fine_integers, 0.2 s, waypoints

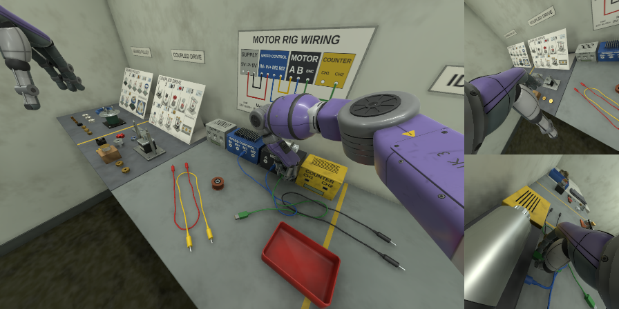R 557 -273 46, 0 0 -100, -81 -58 0, 10, tips 15 33 124, 24 60 125, 6 56 125, -10 40 66. L 542 251 363, 0 0 -100, -100 0 0, 96, tips 15 12 123, 21 -106 124, 4 -106 125, -13 -107 122. Base. Camera 183 -16 443, 79 -15 -59, -18 -98 0
55718,-27317,4639,-27923,14309,27,1021,1510,3277,12424,2383,5989,12488,636,5606,12544,-988,4025,6579,54242,25069,36309,22192,-22209,55,9600,1509,1203,12308,2107,-10567,12423,400,-10620,12530,-1251,-10691,12154,0,0,0

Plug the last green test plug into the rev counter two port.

55752,-27315,4612,-27923,14313,25,0,1901,6675,10825,2087,4349,11840,529,4143,11642,-988,4025,6333,54250,25072,36303,22191,-22209,53,9600,1509,1203,12307,2107,-10566,12423,400,-10620,12530,-1251,-10691,12154,13,14,-1
